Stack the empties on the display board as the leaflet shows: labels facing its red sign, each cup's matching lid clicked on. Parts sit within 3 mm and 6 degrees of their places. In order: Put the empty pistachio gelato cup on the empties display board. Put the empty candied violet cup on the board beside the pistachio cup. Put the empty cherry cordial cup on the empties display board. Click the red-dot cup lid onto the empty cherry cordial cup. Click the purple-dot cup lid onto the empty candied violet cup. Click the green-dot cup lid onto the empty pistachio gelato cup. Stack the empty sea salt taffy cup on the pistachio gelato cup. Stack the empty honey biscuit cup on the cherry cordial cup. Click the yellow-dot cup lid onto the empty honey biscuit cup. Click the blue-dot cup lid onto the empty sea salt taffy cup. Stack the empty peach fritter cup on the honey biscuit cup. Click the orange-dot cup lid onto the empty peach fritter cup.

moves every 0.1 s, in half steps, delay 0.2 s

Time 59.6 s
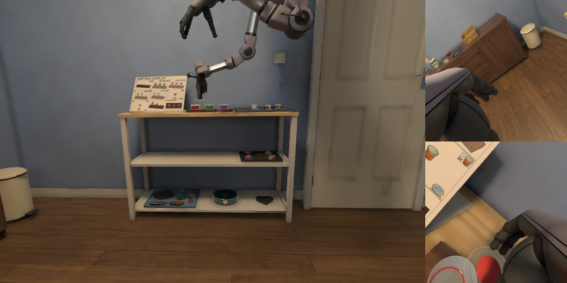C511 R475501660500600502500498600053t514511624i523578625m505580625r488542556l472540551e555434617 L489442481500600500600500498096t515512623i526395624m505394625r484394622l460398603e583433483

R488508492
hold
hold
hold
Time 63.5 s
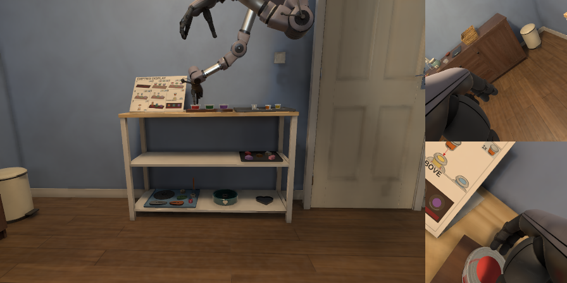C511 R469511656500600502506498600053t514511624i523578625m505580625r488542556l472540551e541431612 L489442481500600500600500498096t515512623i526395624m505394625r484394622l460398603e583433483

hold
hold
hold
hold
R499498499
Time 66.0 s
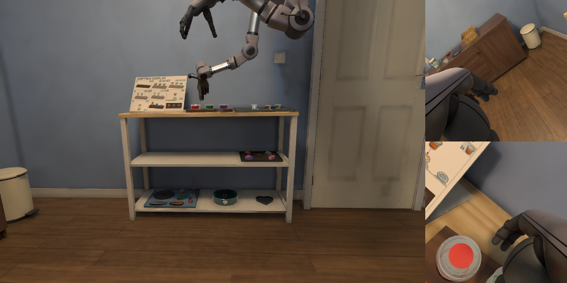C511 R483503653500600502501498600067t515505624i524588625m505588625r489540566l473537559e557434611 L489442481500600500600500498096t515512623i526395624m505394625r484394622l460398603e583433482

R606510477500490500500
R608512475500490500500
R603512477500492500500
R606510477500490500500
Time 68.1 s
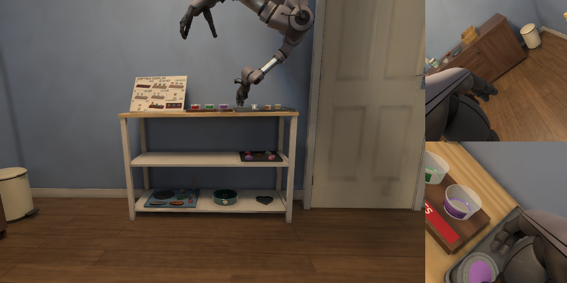C511 R548514639501600502480498598044t515517624i523576625m505576625r489540566l473537559e618419602 L489442481500600500600500498096t515512623i526395624m505394625r484394622l460398603e583433483

R500518500t500501500m500497500r500500501l500500501
R500520500t500507499i500496500m500496500r500500499l500501500
R500520500t500500501i500500501m500500501r500501500l500500499
R500514500i500501500m500500501l500499500
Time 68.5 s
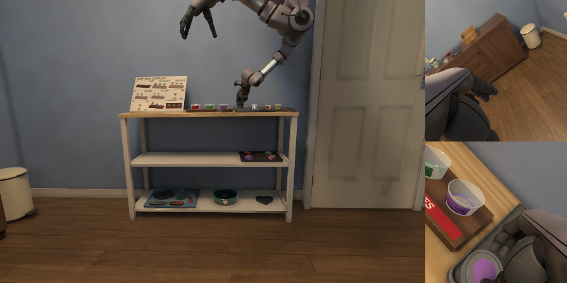C511 R548517639501600502480498598039t515520624i523573625m505574625r489540566l473537560e617420602 L489442481500600500600500498096t515512623i526395624m505394625r484394622l460398603e583433483

R500508500r500500501l500500501
Rt500498500
hold
hold
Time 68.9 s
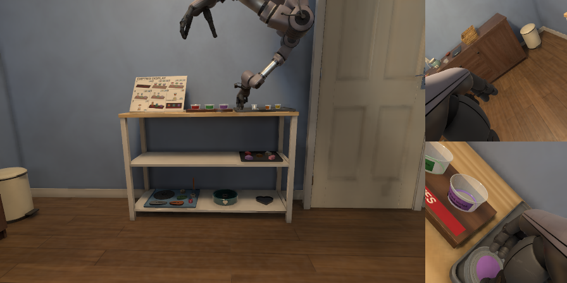C511 R548520639501600502480498598038t515521625i523573625m505573626r489540566l473537560e615422603 L489442481500600500600500498096t515512623i526395624m505394625r484394622l460398603e583433483

hold
Rm500500499
hold
R501502499
hold
Rm500500501
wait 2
R503502505
R505504510
R508504512m500501500
R509502514
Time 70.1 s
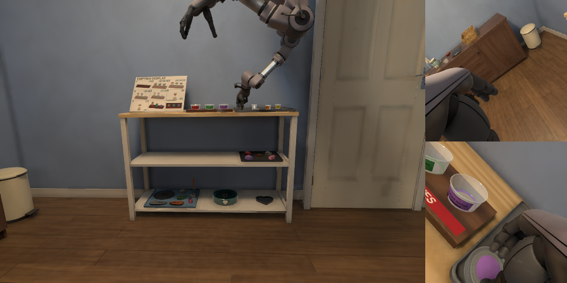C511 R548520639501600502480498598038t515520625i523573625m505573625r489540566l473538560e615421603 L489442481500600500600500498096t515512623i526395624m505394625r484394622l460398603e583433483

Ri500502501m500502500
Rm500502500
hold
Ri500503501
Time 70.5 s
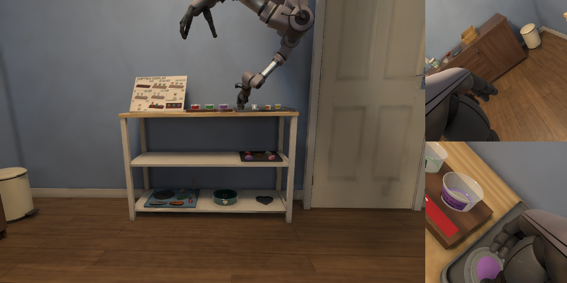C511 R549520642501600502480498598038t515520625i523572625m505573625r489540566l473538560e616421605 L489442481500600500600500498096t515512623i526395624m505394625r484394622l460398603e583433483

Rt500499500i500504500m500501500
R500500503t500495500i501509500m500504500
R500496503t500492500i501514500m500507500
R499488501t500489500i502516500m500509500
R499482499i501506500m500507500
R500480500t500496500i500500499
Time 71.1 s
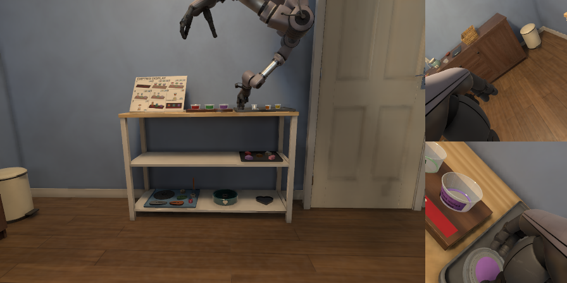C511 R549520642501600502480498598045t515518625i523578626m505577625r489540566l473538560e616421605 L489442481500600500600500498096t515512623i526395624m505394625r484394622l460398603e583433483

R501482501i500497500
R500488500i500498500
hold
hold
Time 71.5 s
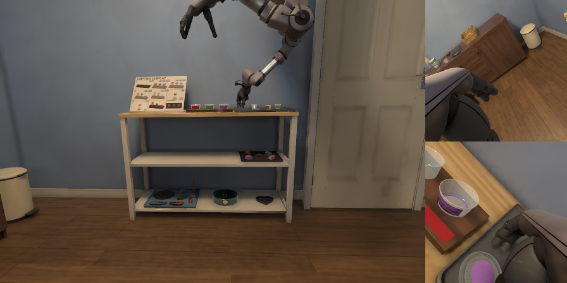C511 R549516642501600502480498598062t515509625i524586625m505585625r489540566l473538560e618419605 L489442481500600500600500498096t515512623i526395624m505394625r484394622l460398603e583433483

hold
R500506497
R501512496
R501520496
R501524499
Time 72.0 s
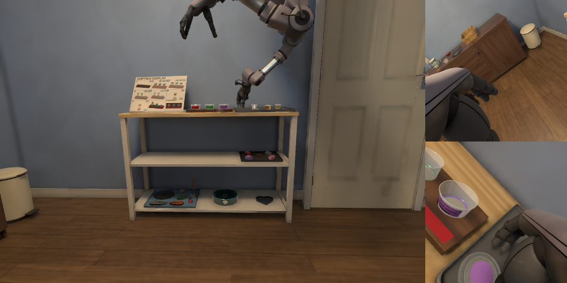C511 R549516642501600502480498598061t515509625i524585625m505585625r489540566l473538560e618419605 L489442481500600500600500498096t515512623i526395624m505394625r484394622l460398603e583433483

R500518500
R500512500
R500506500
hold
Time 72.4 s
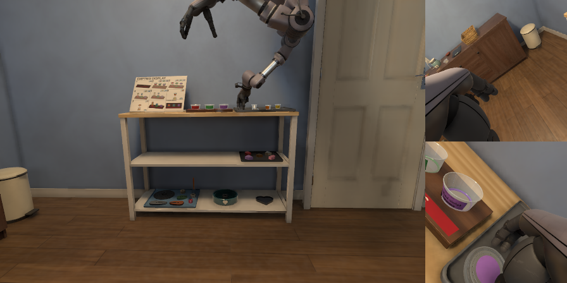C511 R550520641501600502480498598061t515509625i524585625m505585625r489540566l473538560e616421605 L489442481500600500600500498096t515512623i526395624m505394625r484394622l460398603e583433483

hold
Rt500503500i500496500m500497500
Rt500504500i500495500m500495500
Rt500504500i500495500m500495500
Rt500505500i500495500m500499500
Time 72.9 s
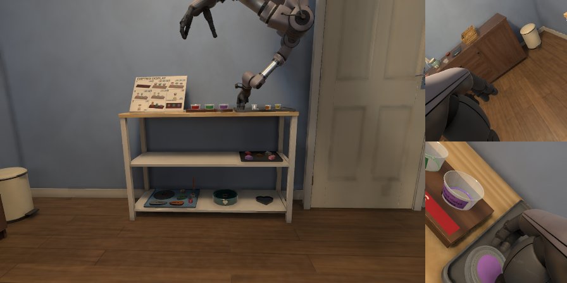C511 R550521641501600502480498598061t515509624i524584625m505584625r489540566l473538560e616421605 L489442481500600500600500498096t515512623i526395624m505394625r484394622l460398603e583433483

Ri500495500
Ri500495500
Rt501505500i500495500
Ri500495500
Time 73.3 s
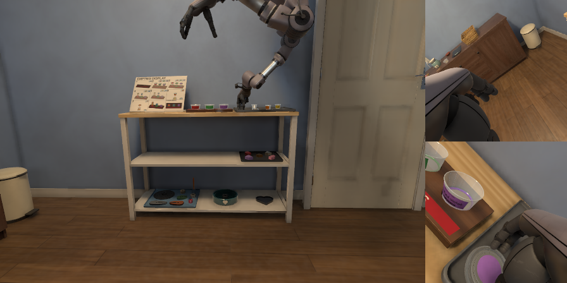C511 R549521641501600502480498598055t514511624i523578625m505583625r489540566l473538560e616421605 L489442481500600500600500498096t515512623i526395624m505394625r484394622l460398603e583433483

Rt501505500i500499500
Rm500501500
Rt500505500
hold
Rt500501500m500499500
Rt501505500i500497500m500497500r500500499l500500499
Rt501510499i500495499m500495499r500500497l500500497
Rt501512499i500494499m500494499
Rr500500497l500500497
Rr500500497l500500498
Rl500500498
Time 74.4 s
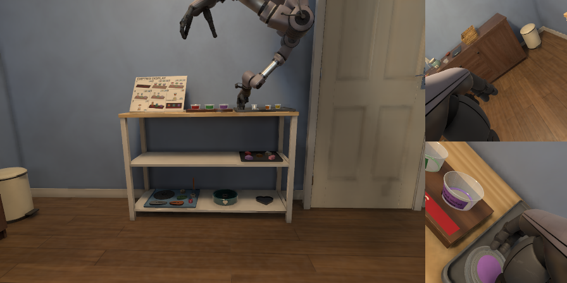C511 R549521641501600502480498598053t515513625i523578625m505582625r489540563l473538557e616421605 L489442481500600500600500498096t515512623i526395624m505394625r484394622l460398603e583433483

Rr500500497l500500498
hold
R500502500r500501497l500501498
hold
R500500500
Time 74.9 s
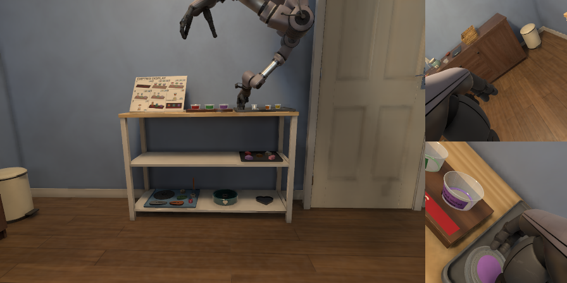C511 R549521641501600502480498598053t515512625i523577625m505582625r489540559l473538554e616421605 L489442481500600500600500498096t515512623i526395624m505394625r484394622l460398603e583433483

Rr500501498l500501498
hold
R500498500
hold
R500498500
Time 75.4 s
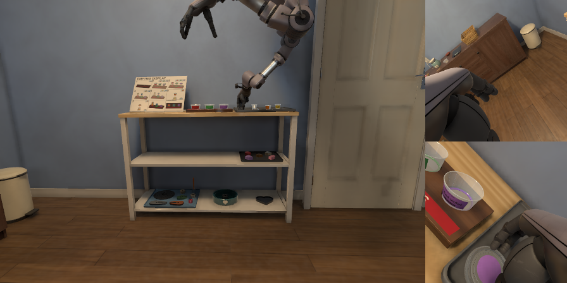C511 R549521641501600502480498598053t515512625i523577625m505582625r488542556l472540552e616421605 L489442481500600500600500498096t515512623i526395624m505394625r484394622l460398603e583433483

R500486500500502500500
R499464501500504500500
R482448508500512500500
R456444520500526500500
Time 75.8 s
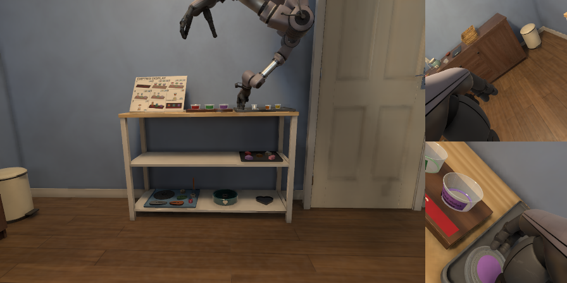C511 R549519641501600502480498598053t515512625i523577625m505582625r488542556l472540551e617421604 L489442481500600500600500498096t515512623i526395624m505394625r484394622l460398603e583433483

R431450527500534500500
R421458532500538500500
R420468533501538499500
R417472536501538499500
